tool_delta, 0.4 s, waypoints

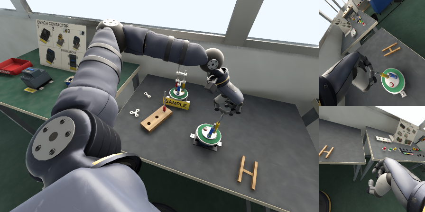R 495 364 -183, -17 97 19, 76 0 65, 11, tips 17 28 106, 18 66 108, 6 43 74, -10 40 66, -21 39 59. L 253 409 343, 0 100 0, -93 0 37, 0, tips 18 -37 106, 19 -53 108, 7 -45 62, -10 -43 56, -22 -42 51. Base. Head 50 47. Camera 607, 0 73 68, 100 0 0

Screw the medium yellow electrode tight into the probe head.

R499500501500500500501t500500500i500500500m500500500r500500499l500500500 L502499501500500585500t501486491i503515489m500501501r500500500l500500500 B500500500 E498500
